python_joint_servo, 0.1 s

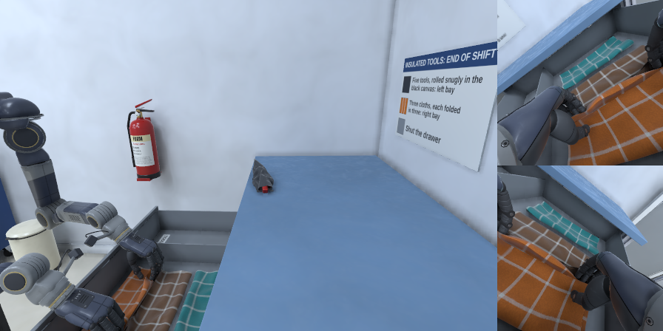R joints -2 2 -14 95 -8 -54 20, 491 -99 712, 11 9 -99, 99 0 11, 25, tips 14 27 124, 21 67 125, 4 67 125, -13 68 121, -27 69 109. L joints 48 5 -69 95 -7 -56 26, 490 97 712, 10 -10 -99, -99 -1 -10, 25, tips 15 -27 124, 21 -67 126, 4 -67 125, -13 -68 122, -27 -70 109. Torso joints 526. Base. Camera 910 -556 1282, -12 95 -30, 99 11 -4
right.servo_j([-0.035, 0.036, -0.244, 1.664, -0.136, -0.951, 0.343])
right.gripper.move(0.025)
right.move_thumb(0.014, 0.027, 0.124)
right.move_index(0.021, 0.067, 0.125)
right.move_middle(0.004, 0.067, 0.125)
right.move_ring(-0.013, 0.068, 0.121)
right.move_little(-0.027, 0.069, 0.109)
left.servo_j([0.842, 0.091, -1.197, 1.665, -0.129, -0.970, 0.454])
left.gripper.move(0.025)
left.move_thumb(0.015, -0.027, 0.124)
left.move_index(0.021, -0.067, 0.126)
left.move_middle(0.004, -0.067, 0.125)
left.move_ring(-0.013, -0.068, 0.122)
left.move_little(-0.027, -0.070, 0.109)
torso.move(0.526)
base.move(0.000, 0.000, 0.000)

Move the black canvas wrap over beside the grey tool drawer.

right.servo_j([-0.036, 0.038, -0.244, 1.677, -0.134, -0.965, 0.341])
right.gripper.move(0.030)
right.move_thumb(0.015, 0.024, 0.124)
right.move_index(0.021, 0.070, 0.125)
right.move_middle(0.004, 0.069, 0.125)
right.move_ring(-0.013, 0.070, 0.121)
right.move_little(-0.027, 0.072, 0.109)
left.servo_j([0.837, 0.096, -1.196, 1.678, -0.125, -0.985, 0.456])
left.gripper.move(0.031)
left.move_thumb(0.015, -0.023, 0.124)
left.move_index(0.021, -0.070, 0.125)
left.move_middle(0.004, -0.069, 0.125)
left.move_ring(-0.013, -0.070, 0.122)
left.move_little(-0.027, -0.072, 0.109)
